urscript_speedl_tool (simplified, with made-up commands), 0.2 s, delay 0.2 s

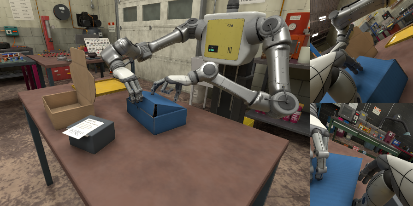R -79 271 710, 27 95 -13, 46 -25 -85, 44, tips 14 21 134, 25 81 136, 7 81 135, -11 82 132. L 44 290 784, -48 88 2, 88 48 -3, 94, tips 10 4 133, 26 -106 136, 7 -105 135, -11 -43 71. Base. Camera 383, 0 38 93, 100 -1 0

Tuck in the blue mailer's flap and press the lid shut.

right: speedl(in_tool([-0.006, 0.027, -0.096, 0.25, -0.19, -0.04]), a=5)
right: rq_move(147)
right: set_thumb([0.000, 0.000, 0.000])
right: set_index([0.000, 0.000, 0.000])
right: set_middle([0.000, 0.000, 0.000])
right: set_ring([0.000, 0.000, 0.000])
left: speedl(in_tool([0.000, 0.000, 0.000, 0.00, 0.00, 0.00]), a=5)
left: rq_move(28)
left: set_thumb([-0.002, -0.007, 0.005])
left: set_index([0.000, 0.000, 0.000])
left: set_middle([0.000, 0.000, 0.000])
left: set_ring([0.000, 0.000, 0.000])
set_base([0.000, 0.000, 0.00])
